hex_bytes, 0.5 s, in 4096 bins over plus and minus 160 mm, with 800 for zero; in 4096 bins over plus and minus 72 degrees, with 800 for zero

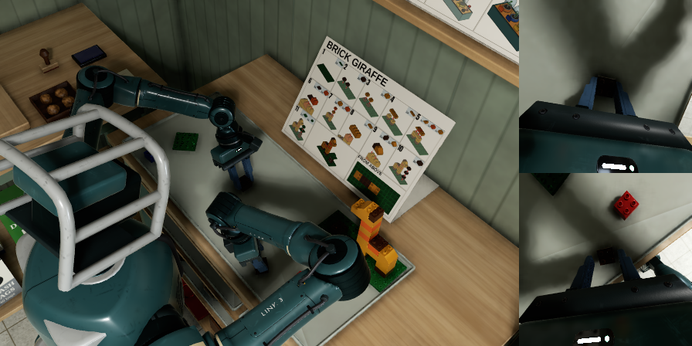R -7 1084 658, 33 94 5, 17 0 -99, 43. L -50 1114 909, 22 94 -27, -77 0 -64, 30. Base. Camera 1140, -1 77 64, 100 1 0

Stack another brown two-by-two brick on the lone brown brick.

8008008008008008009AFA8E74573D800800800FDA800800800
